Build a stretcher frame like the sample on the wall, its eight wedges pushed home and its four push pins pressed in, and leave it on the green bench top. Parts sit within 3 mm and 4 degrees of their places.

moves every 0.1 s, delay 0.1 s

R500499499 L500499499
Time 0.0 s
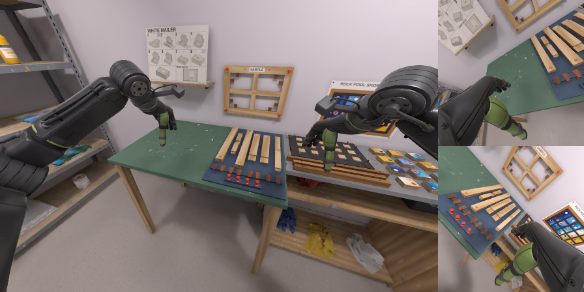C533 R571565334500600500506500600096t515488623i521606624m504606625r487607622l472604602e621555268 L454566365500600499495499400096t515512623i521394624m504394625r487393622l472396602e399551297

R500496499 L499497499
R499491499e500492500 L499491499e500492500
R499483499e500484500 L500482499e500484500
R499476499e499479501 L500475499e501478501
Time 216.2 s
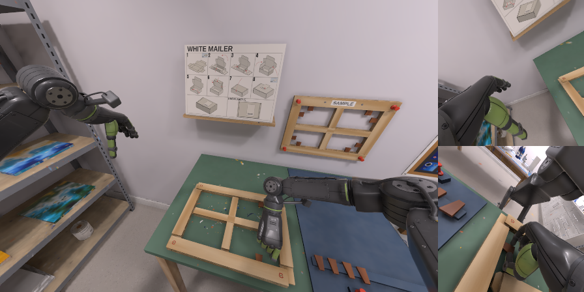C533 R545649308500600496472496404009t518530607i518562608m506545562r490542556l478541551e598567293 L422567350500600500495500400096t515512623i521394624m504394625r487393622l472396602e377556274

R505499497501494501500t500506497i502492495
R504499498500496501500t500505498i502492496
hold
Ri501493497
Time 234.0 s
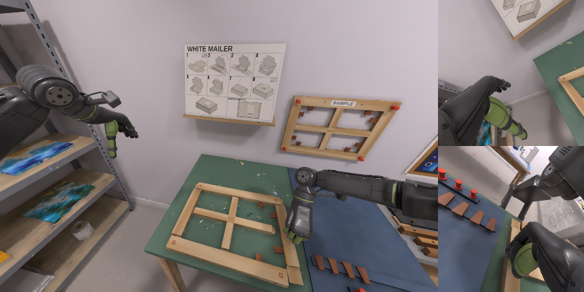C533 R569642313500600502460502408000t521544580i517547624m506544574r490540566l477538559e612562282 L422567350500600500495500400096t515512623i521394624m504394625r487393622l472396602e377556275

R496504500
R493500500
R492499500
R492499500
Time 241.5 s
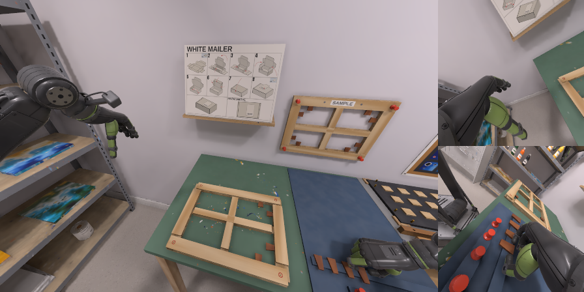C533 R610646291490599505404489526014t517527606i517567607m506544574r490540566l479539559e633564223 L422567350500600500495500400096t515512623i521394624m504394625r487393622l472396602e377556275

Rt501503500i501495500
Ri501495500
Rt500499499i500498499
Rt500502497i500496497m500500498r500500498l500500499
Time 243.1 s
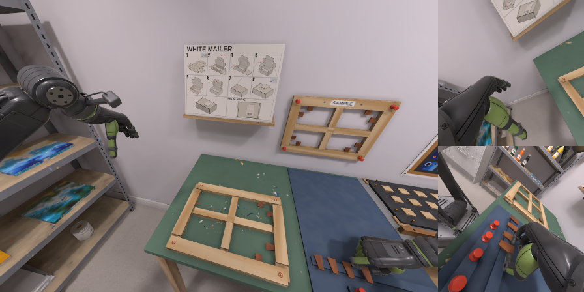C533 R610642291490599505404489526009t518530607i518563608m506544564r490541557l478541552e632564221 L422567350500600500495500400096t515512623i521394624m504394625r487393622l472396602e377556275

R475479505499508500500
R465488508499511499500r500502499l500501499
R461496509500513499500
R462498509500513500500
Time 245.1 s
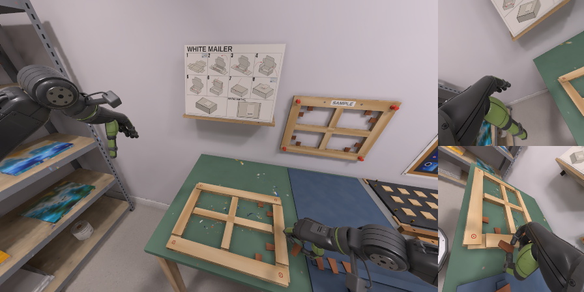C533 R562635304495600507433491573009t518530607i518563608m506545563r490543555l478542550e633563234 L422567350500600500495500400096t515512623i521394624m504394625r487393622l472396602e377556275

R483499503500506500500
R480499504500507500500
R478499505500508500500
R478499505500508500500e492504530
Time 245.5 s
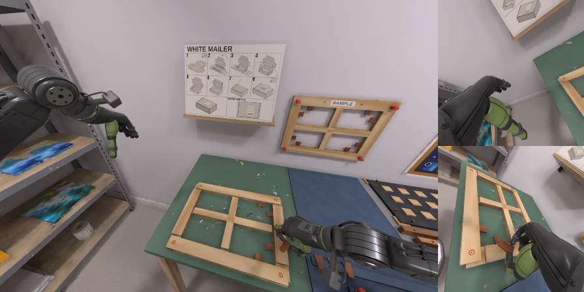C533 R554635306495600507439492579009t518530607i518563608m506545563r490543555l478542550e631565242 L422567350500600500495500400096t515512623i521394624m504394625r487393622l472396602e377556275

R476499505500508500500e489504534
R471499506500510500500
R467499507500512500500
R464499508499513500500
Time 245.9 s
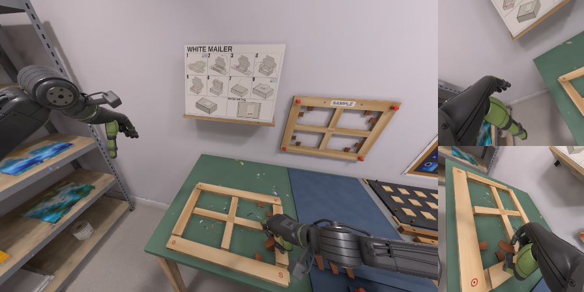C533 R542635309497600507451492587009t518530607i518563608m506545563r490543555l478542550e627568257 L422567350500600500495500400096t515512623i521394624m504394625r487393622l472396602e377556275

R459499509499514500500
R454499511500515500500e452518557
R451499512500517500500e442519555
R449498512500517500500e435517549
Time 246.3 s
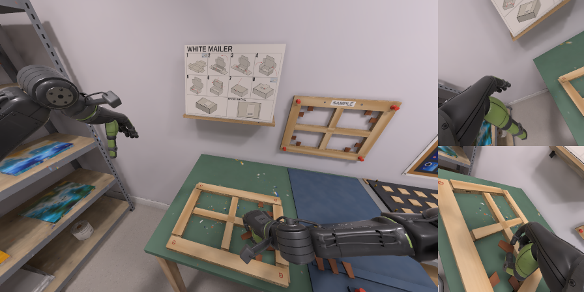C533 R524635314498600507471493595009t518530607i518563608m506545563r490543555l478542550e611575280 L422567350500600500495500400096t515512623i521394624m504394625r487393622l472396602e377556275

R448499511499517500500e432517540
R449499511499517500500e432515531
R450499511500517500500e432512523
R450499511500517500500
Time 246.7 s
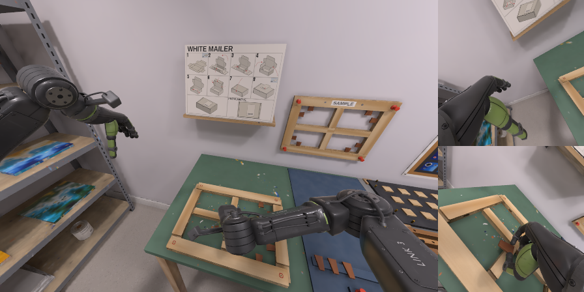C533 R501635320499600506497494600009t518530607i518563608m506545563r490543555l478542550e583582298 L422567350500600500495500400096t515512623i521394624m504394625r487393622l472396602e377556274

R452500511500516500500
R455502510500515501500
R465507507500512501500
R481514504500507500500e473506497
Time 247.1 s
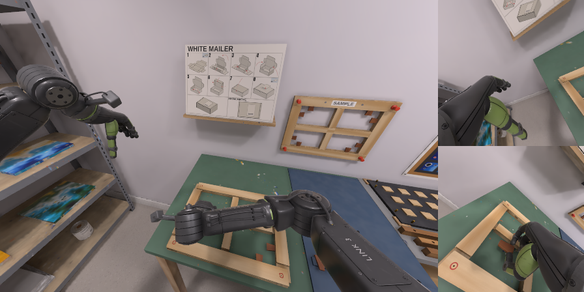C533 R481636325500600505520495598009t518530607i518563608m506545563r490543555l478542550e555587302 L423567350500600500495500400096t515512623i521394624m504394625r487393622l472396602e378556275

R493518501
R499517500
R500512499501500501500e499512495
Re499509496
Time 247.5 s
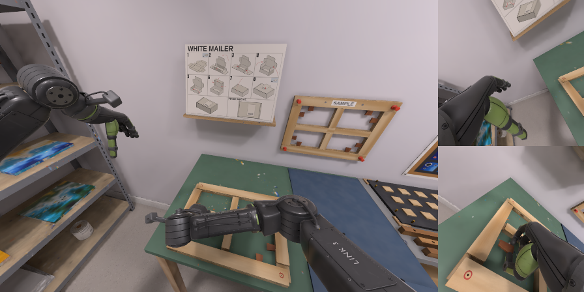C533 R478643326501600505524495597009t518530607i518563608m506545563r490543555l478542550e548591300 L423567350500600500495500400096t515512623i521394624m504394625r487393622l472396602e378556275

R501500499
R501499499500500500500
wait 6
R502498499
hold
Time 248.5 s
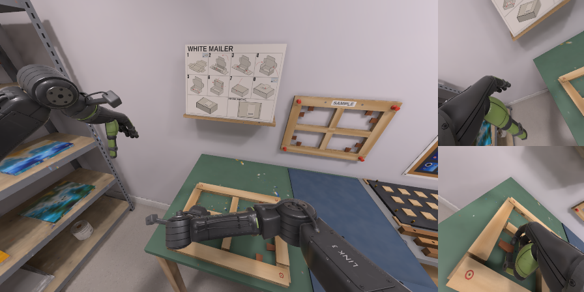C533 R478644326500600505525495597009t518530607i518563608m506545563r490543555l478542550e548593299 L423567350500600500495500400096t515512623i521394624m504394625r487393622l472396602e378556275

R502499499
hold
hold
R501501499501500500500
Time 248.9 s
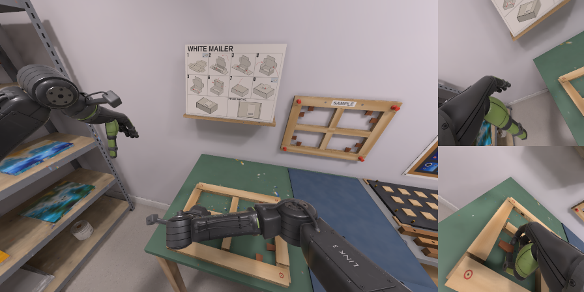C533 R478644326500600506525495597009t518530607i518563608m506545563r490543555l478542550e548593299 L423567350500600500495500400096t515512623i521394624m504394625r487393622l472396602e378556275

R501502499e499508496
R501503499502500500500e499511495
R502503499502500499500e499509496
R502503499502500499500
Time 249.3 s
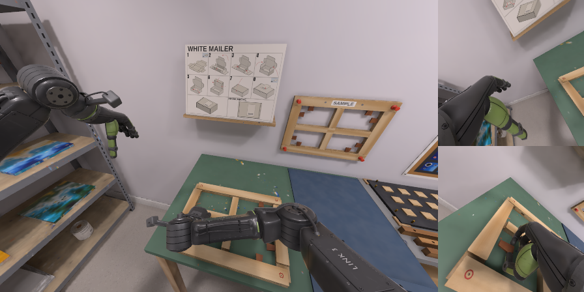C533 R478646326501600508525493597009t518530607i518563608m506545563r490543555l478542550e548595298 L423567350500600500495500400096t515512623i521394624m504394625r487393622l472396602e378556275

R501503500502500500500
R499504500502500500500
R498504500e495508495
R497502499e495510494
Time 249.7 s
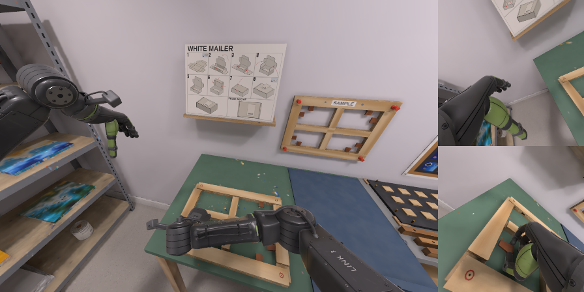C533 R478647326502599510524490596009t518530607i518563608m506545563r490543555l478542550e548597297 L423567350500600500495500400096t515512623i521394624m504394625r487393622l472396602e378556275

R498500499e496508495
R499499500
R499499500
R499499500
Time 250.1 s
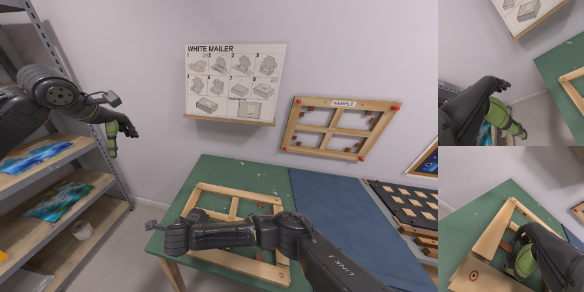C533 R477648326502599510524490596009t518530607i518563608m506545563r490543555l478542550e547601295 L423567350500600500495500400096t515512623i521394624m504394625r487393622l472396602e378556275

R499500500
R499500499
R499500499
R499499500
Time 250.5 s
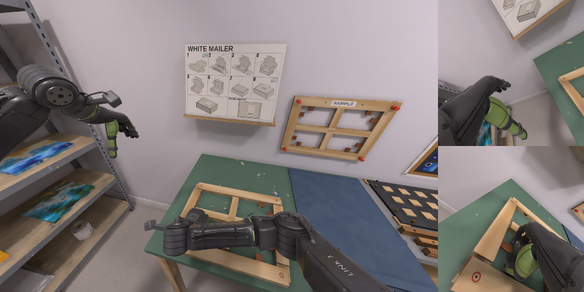C533 R476649326502599510524490596009t518530607i518563608m506545563r490543555l478542550e546601295 L423567350500600500495500400096t515512623i521394624m504394625r487393622l472396602e378556275

R499499500
R499498499
hold
hold
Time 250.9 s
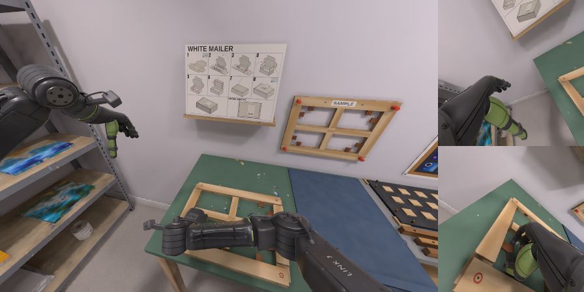C533 R475649327502599510524490596009t518530607i518563608m506545563r490543555l478542550e545601295 L423567350500600500495500400096t515512623i521394624m504394625r487393622l472396602e378556275

hold
hold
R499499500
R497499500
R496499500
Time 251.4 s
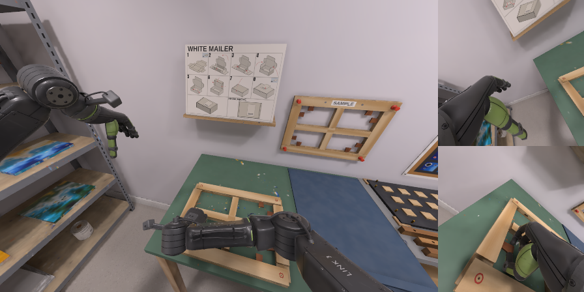C533 R475649327502599510524490596009t518530607i518563608m506545563r490543555l478542550e545601295 L423567350500600500495500400096t515512623i521394624m504394625r487393622l472396602e378556275

R496499500
R496499500
R497499500
hold
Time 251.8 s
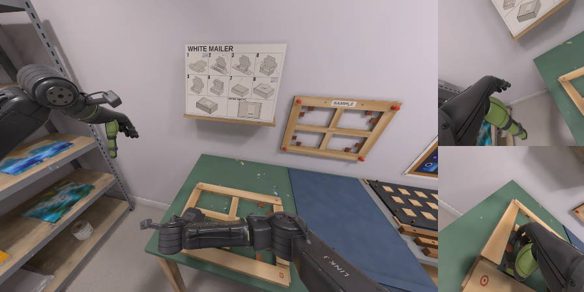C533 R473649327502599510524490596009t518530607i518563608m506545563r490543555l478542550e543600295 L423567350500600500495500400096t515512623i521394624m504394625r487393622l472396602e378556275

R500499499
hold
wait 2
Rt500504498i500495498
Rt499500500i500499500
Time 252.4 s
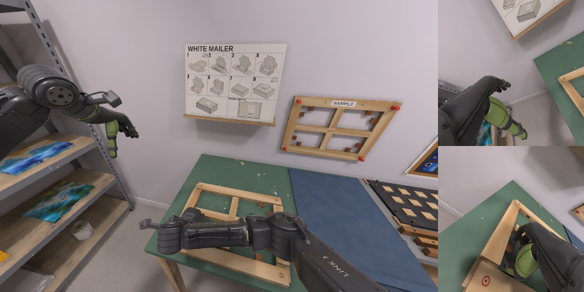C533 R472649327502599510524490596009t518530607i518563608m506545563r490543555l478542550e542600295 L423567350500600500495500400096t515512623i521394624m504394625r487393622l472396602e378556275

Rt500498500i500502500
Rt500497500
Rt500498500i500502500
Rt500500499i500502500m500499504r500499502l500499501
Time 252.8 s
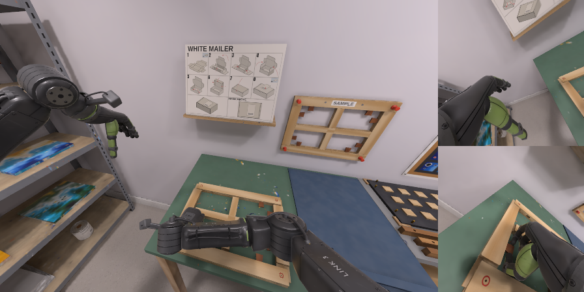C533 R472649327502599510524490596012t517527607i518564608m506545563r490543555l478542550e542600295 L423567350500600500495500400096t515512623i521394624m504394625r487393622l472396602e378556275

Rt500501500
Ri499501500m500500506r500498506l501498505
R501495499m500500506r500499504l501499504
R501490499m500500506l501498504
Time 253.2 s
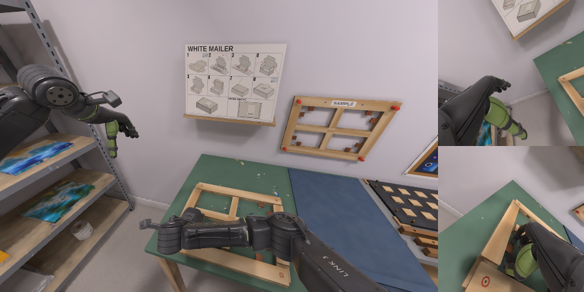C533 R472648327502599510524490596012t518528607i518566608m506544568r490541560l478540554e542600295 L423567350500600500495500400096t515512623i521394624m504394625r487393622l472396602e378556275

R501487499r500498503l500499504
R501486499m500500503r500498504l500499504
R501489499l500500503
Rr500500502
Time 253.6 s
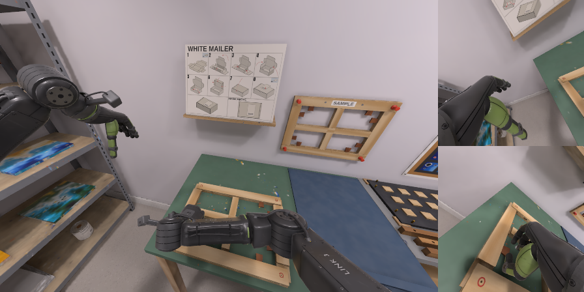C533 R472643327501599510524490596012t518528607i517566608m506544574r490539564l478539558e542599296 L423567350500600500495500400096t515512623i521394624m504394625r487393622l472396602e378556275

Rr500501501
Rr500501501
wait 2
R501489499t500498499i500502499
R504480499500499500500
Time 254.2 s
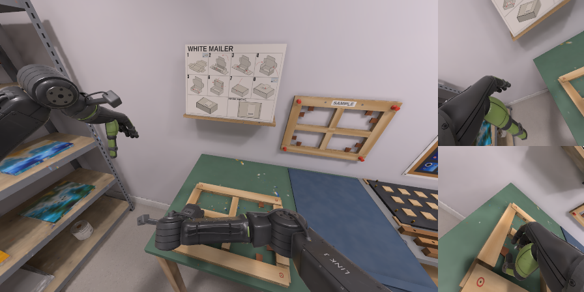C533 R472643327502599510524490596012t518528607i517566608m506544574r490540566l478539559e542599296 L423567350500600500495500400096t515512623i521394624m504394625r487393622l472396602e378556275

R516480496500494500500e519490508
R531485492499489500500e539492508
R543491490499486500500e553495504
R549496489499484500500e561495498
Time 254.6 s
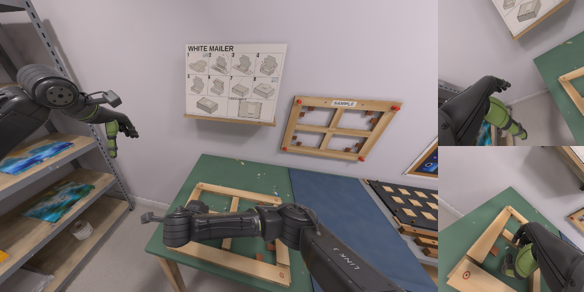C533 R479636325501600510516490598014t518526606i517568607m506544574r490540566l478539559e552595299 L423567350500600500495500400096t515512623i521394624m504394625r487393622l472396602e378556275

R550499487499483500500e565492493
R550499487499483500500e566489487
R550499487499483499500e566487481
R550499487498483499500e566484474
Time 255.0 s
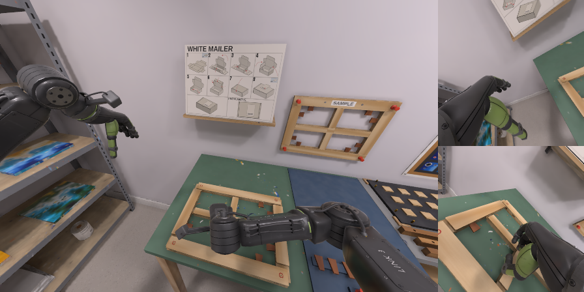C533 R499635320499600508491492599014t518526606i517568607m506544574r490540566l478539559e579592296 L423567350500600500495500400096t515512623i521394624m504394625r487393622l472396602e377556275

R550499487498483500500e566481466
R550500487499483500500e562479459
R548500488499484499500e555477456
R546499489499485499500e547475454
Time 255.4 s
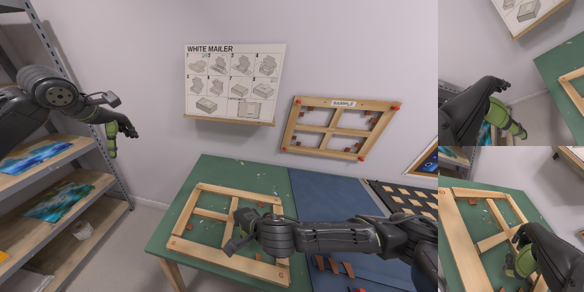C533 R521635315498600506466494594014t518526606i517568607m506544574r490540566l478539559e607584281 L422567350500600500495500400096t515512623i521394624m504394625r487393622l472396602e377556275

R542499490499486500500
R538500490499487500500
R535499491499488500500
R532499492499489499500
